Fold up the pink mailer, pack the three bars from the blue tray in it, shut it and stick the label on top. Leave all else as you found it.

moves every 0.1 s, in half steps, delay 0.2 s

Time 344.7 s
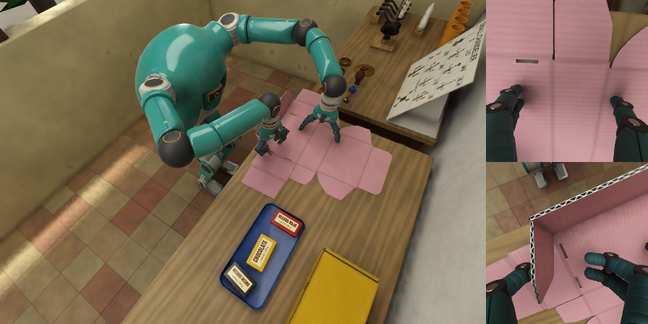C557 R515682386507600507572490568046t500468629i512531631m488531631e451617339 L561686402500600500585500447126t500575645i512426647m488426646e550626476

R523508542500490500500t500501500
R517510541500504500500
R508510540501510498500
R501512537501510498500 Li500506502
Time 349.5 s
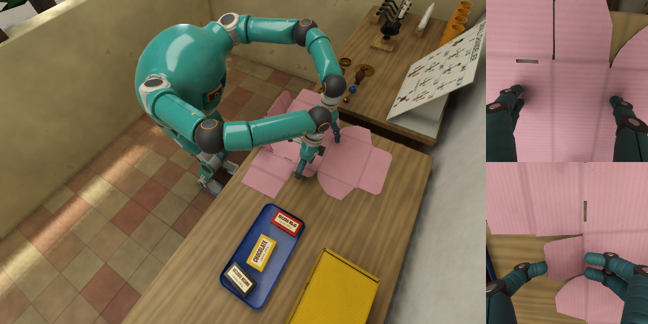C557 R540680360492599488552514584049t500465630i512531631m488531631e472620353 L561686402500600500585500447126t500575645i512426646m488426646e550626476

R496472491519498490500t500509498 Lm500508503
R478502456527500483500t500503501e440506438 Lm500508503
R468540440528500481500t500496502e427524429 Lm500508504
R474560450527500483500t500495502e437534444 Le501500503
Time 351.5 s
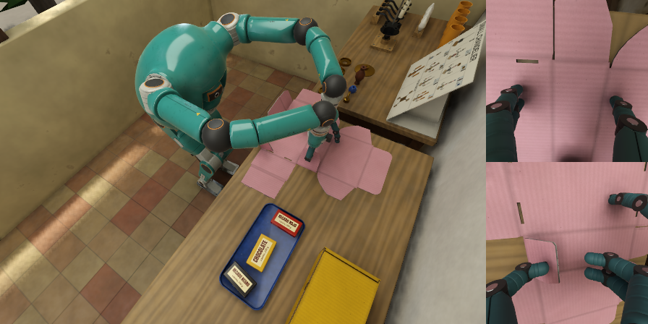C557 R552682379510598517551480584046t500468630i512531631m488531631e474625354 L561686402500600500585500447126t500575646i512426647m488426647e550625476

R508528511
R498490492
R487454477497496501500 L499516502
R476444476492480502500 L499476502t500493502
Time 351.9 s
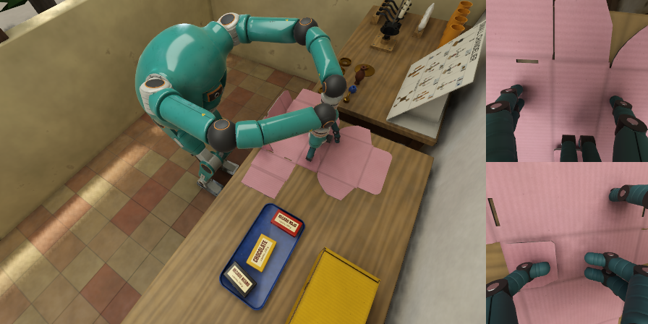C557 R553685381510598517551480584045t500469630i512531631m488531631e475627355 L561686402499600499585500447126t500575646i512426647m488426647e550625476

R470454488488464505500t500499500 L499436502
R467458494487456507500e493466501 L500440500t500500499i500499500m500499500e495476502
R469460495487458507500 Lt500505498i500496498m500494498e497490501
R482476495492474502500 Lt500506498i500496498m500494498
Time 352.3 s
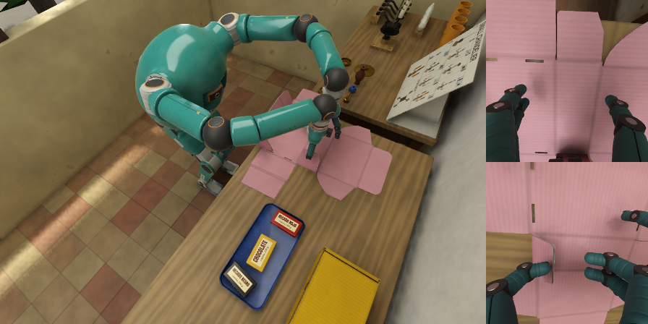C557 R547674377504599511531488594045t500468630i512531631m488531631e473620354 L561676402500600500585500447120t500569647i512430648m488433649e549620476

Lm500496498
R498498499500498500500
Li500499500
hold
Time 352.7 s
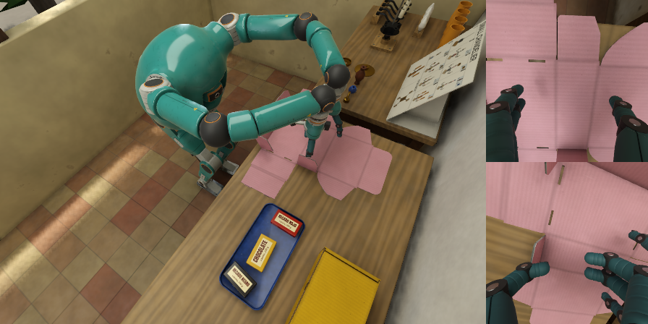C557 R545671377502600508519492598046t500468630i512531631m488531631e472618354 L561676402500600500585500447126t500575645i512427647m488427647e549620476

L500500500
hold
hold
R499502502
hold
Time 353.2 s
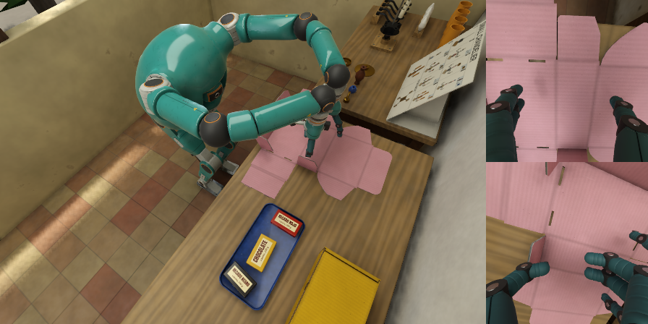C557 R545671377502600508519492598046t500468630i512531631m488531631e472618354 L561676402500600500585500447126t500575645i512426647m488426647e549620476

hold
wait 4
R498498504500486500500t500496505i500507509m500507509 L504500505498516499500t500491500i500509500m500509500
R497494505497472501500t500490512i500512515m500512515 L509500509496532500500t500488500i500512500m500512500
R494494506497466501500t500479514i500518513m500518513 L512500511494540499500t500489500i500511500m500511500
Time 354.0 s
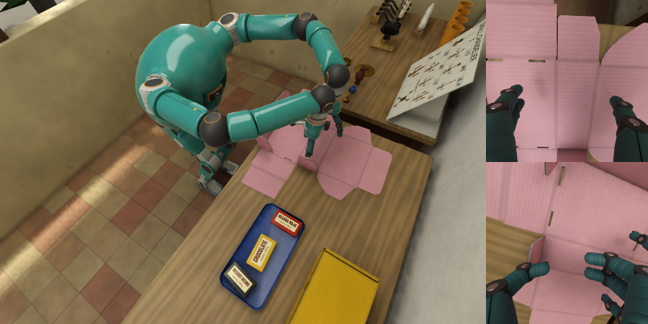C557 R544671377502600508518492598046t500468630i512531631m488531631e472619354 L561676402500600500584500445126t500574645i512426647m488427647e549620477

R494494506498466499500t500476510i500524507m500524507 L510500510494540499500t500492500i500510500m500511500
R495494504498466499500t500476505i500521503m500521503 L509500509496538500500t500494500i500510500m500511500
R495494504496464498500t500482501e499492502 L510500510496540500500t500494500i500510500m500511500
R496494507496466498500i500509500m500509500 L510500510494540499500t500494500i500510500m500511500
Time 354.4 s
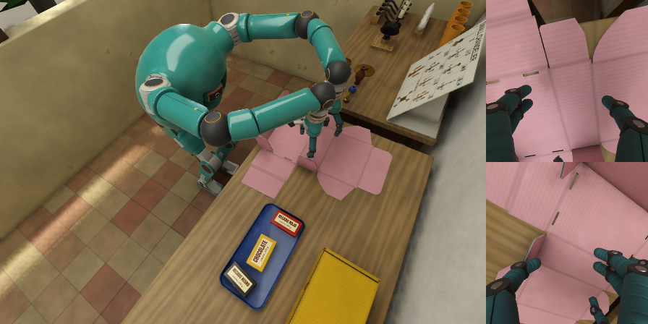C557 R543670378500600507493493600095t500444645i512556647m488556647e472619354 L564676404500600495564496424101t500560646i512442647m488443647e551621481

R494494506498466499500 L510500512494538499500t500493499i500510498m500511495
R494494506498466499500 L510500510494538499500t500492500i500511494m500511491
R495496504498466499500 L513498509494540499500t500492500i500512488m500513485
R495494504498466499500 L510498510496540500500t500492497i500512486m500507491
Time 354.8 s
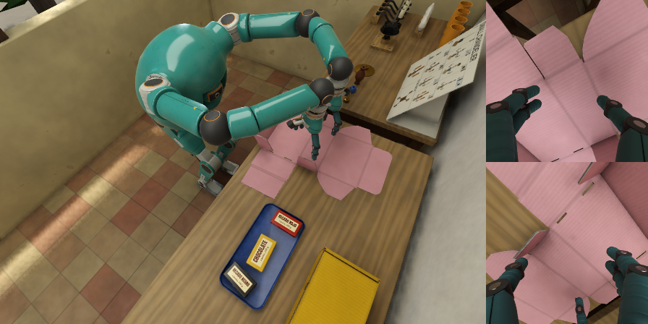C557 R542669379499600505467495594121t500430646i512569647m488569647e472618354 L566676406499600491539492408079t500552646i512455646m488458644e553622486

R494494506497466501500 L510500512496540500500t500491493i500504493m500504493
R494494506496466500500 L510500510494540499500t500491490i500503495m500502497
R496496507496466498500e499490502 L510500510494540499500t500489487
R495496504498466499500 L511500513494538499500t500491495i500503498m500502499
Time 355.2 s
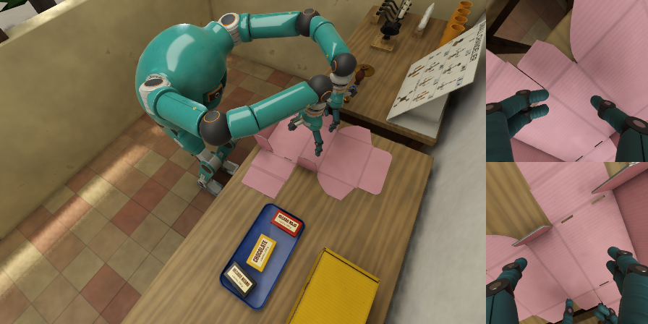C557 R541667380499600503443497582122t500430645i512569647m488569647e472618355 L568676409497599487509487401056t500541641i512467633m488468632e554624490

R494498503498466499500 L513502514491538500500t500502501i500500499m500500499
R495504504498470499500 L513502514491538500500t500501499m500499500
R495512504498474499500 L515502515491538500500t500499497i500501500m500501500
R494528503498478499500 L518506521487534502500t500494498i500505498m500505499
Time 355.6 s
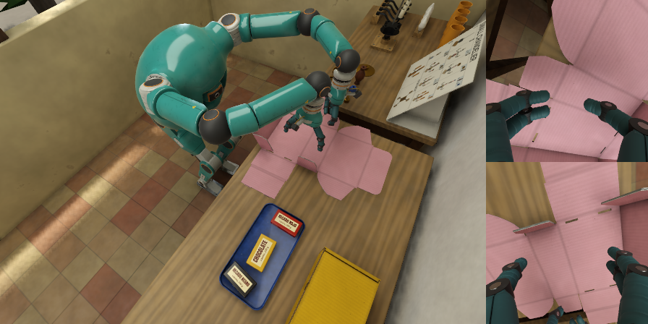C557 R540667381499600501424499565122t500430645i512569647m488569647e472617354 L571676411493598482480481404048t500534635i512469631m488469630e555626494

R493542501500486500500 L522510530481530506500t500501500i500499500m500500501
R493546501500492500500 L526512536478526507500t500500498i500498500
R496546500500494500500 L528516537477522508500m500497501
R496546500 L522524530482514508500m500499500
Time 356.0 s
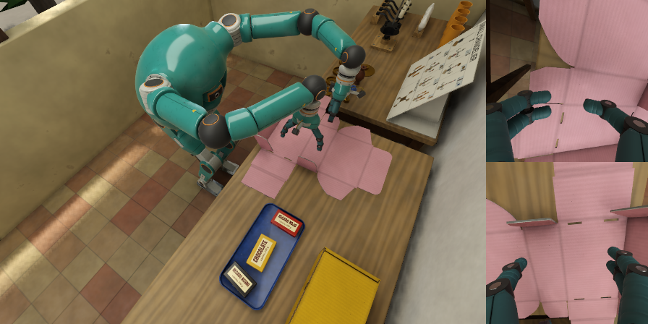C557 R539674382500600500416500554122t500430645i512569647m488569647e471621352 L575677416486595474458470415044t500532632i512471630m488471630e557630503

R496546500e498516495 L516532525486504509500
R498540499 L509534516490500506500
R500534500 L506534510493500505500
R500530500 L502534505
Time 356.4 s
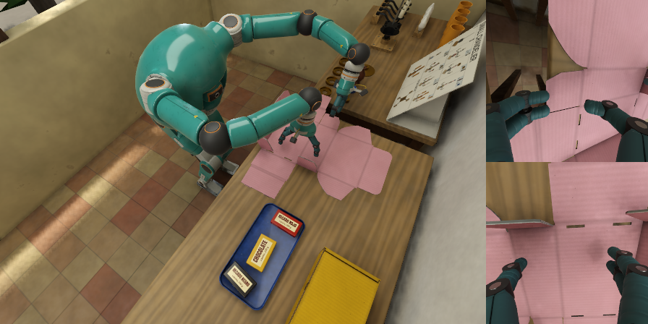C557 R538683382500600500415500552122t500430646i512569647m488569647e470625351 L579682422478590463453457423046t500532630i512469630m488469631e557636511

R500526500 L501530503
Ri500499500 L500520500
R497524501
Rm500499500
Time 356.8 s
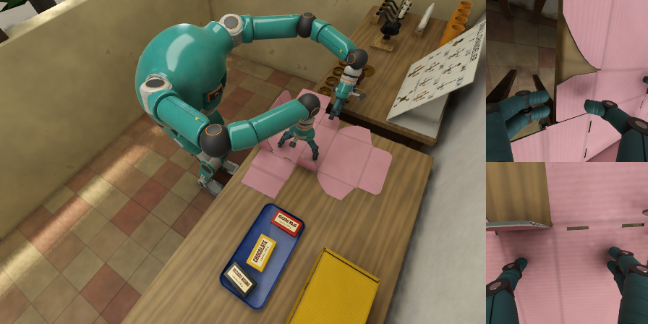C557 R538687382500600501415499552123t500430645i512570646m488570646e471627351 L579689424476589461454454424046t500532630i512469630m488469631e557639512

hold
hold
Ri500498501 L498502492
Rm500498501 L494504486
Rt500501501 L492504482
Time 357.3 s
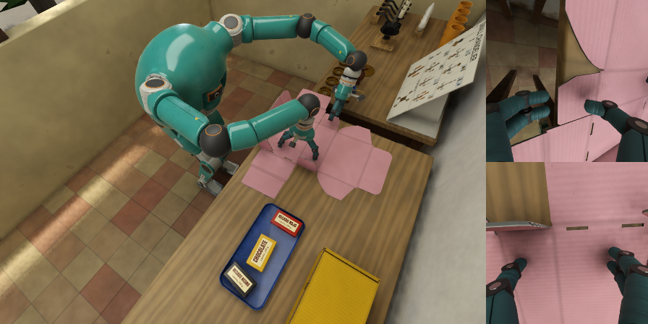C557 R538687382500600500415499552123t500429645i512570646m488570646e471627351 L579689423477589461454454424046t500532630i512469630m488469631e557639511

L493500483
Rt500502501 L495494488503500499500
L496490491504500497500
L497486489507500495500
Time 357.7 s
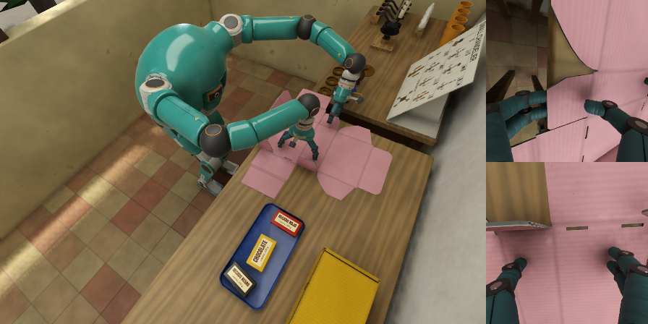C557 R538687382500600500415499552123t500429646i512570646m488569646e471627351 L578689420477589462454455423047t500532630i512469630m488468631e557639509

Rt500502500 L497484489513500493500i500501500m500503499
Ri500497502 L496484486516500491500i500502500
L494484486520500488500i500503500m500505498
L490482481520500488500i500504500m500507498e495466459
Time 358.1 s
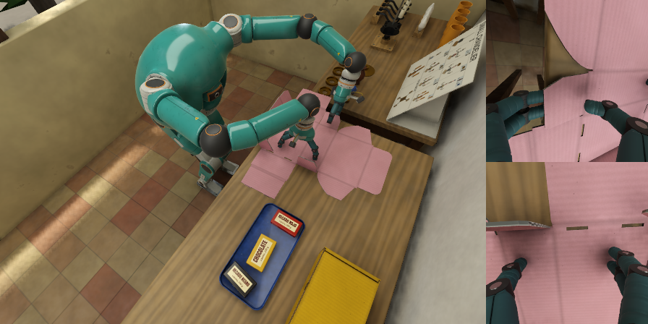C557 R538687382500600500415499552123t500429645i512570646m488570646e471627351 L577687419482594470452465420049t500532629i512466631m488465632e557636505

Rm500497501 L491480479518500487500i500504500m500504499
L487468473511500492500i500502500
Ri500496501 L481460467
Rt500503501m500497501 L476464460i500500499
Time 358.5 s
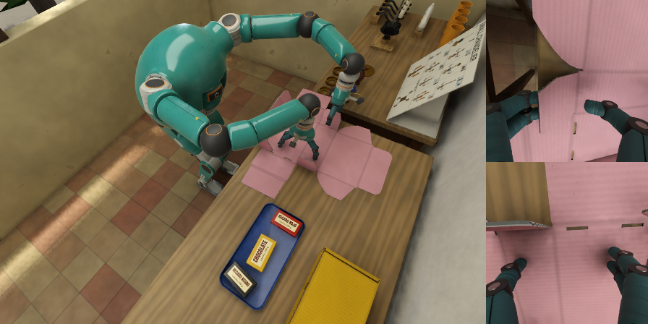C557 R538687382499600500415499552123t500429645i512570647m488569646e471627351 L574681415489598482449479416045t500532629i512470631m488470630e556629496

L475474453
Rt500503502 L473486449m500501500
L471500448
Rt500504502 L474514452i500499500
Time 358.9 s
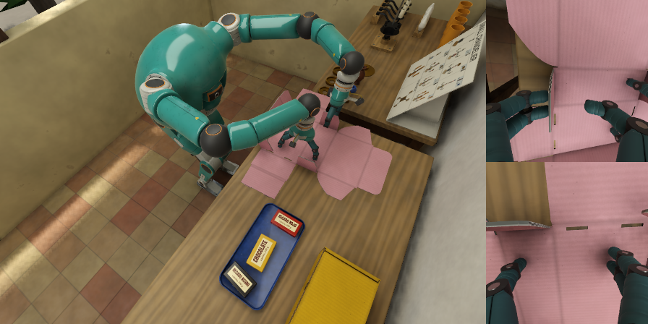C557 R538687382499600501415499552123t500429645i512569646m488569646e471627351 L569675405489598482449479416045t500532629i512469630m488470630e554627487

L476524456m500501500
L481532463
L486536472
Rt500504501i500496502 L490536481m500500499
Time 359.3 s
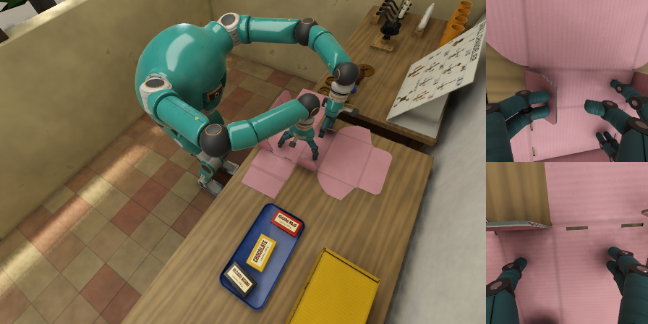C557 R538687382500600501415499552123t500429646i512569646m488569646e471627351 L563680396489598482449479416046t500532629i512469630m488470631e551629479

L495528488m500500499
L506490506501500498500m500499500
Rt500504501 L514450525504500497500i500501500
L508426545504498497500
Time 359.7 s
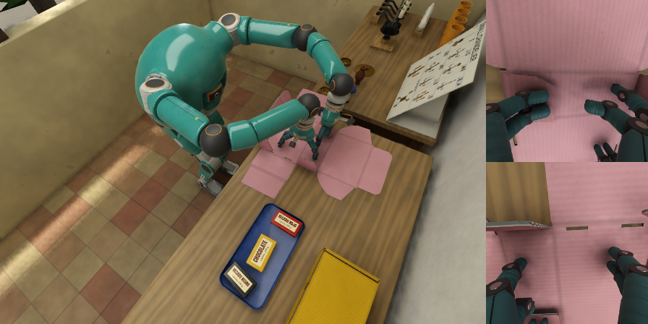C557 R538687382499600500415499552123t500430645i512570647m488569646e471627351 L562683394490598483449480416046t500532629i512469630m488470630e551630477

Rt500504501 L493422560503496499500
Ri500495502m500497502 L469434572504488500500
L446456576504478500500
L430472576504472500500e509468582
